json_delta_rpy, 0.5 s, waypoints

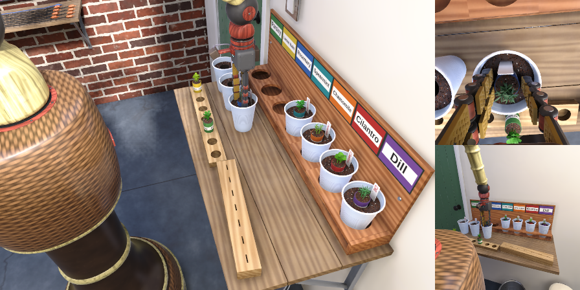R 612 -56 123, 0 0 -100, -31 -95 0, 39. Base. Camera 168 -741 722, 32 64 -70, 86 -50 -6

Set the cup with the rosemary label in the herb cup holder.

{"arm": {"position": {"x": -0.2, "y": -0.6, "z": 20.0}, "rotation": {"roll": -1.0, "pitch": -5.0, "yaw": 4.5}}, "base": {"forward": -0.1, "left": -0.1, "turn_left": 0.0}}
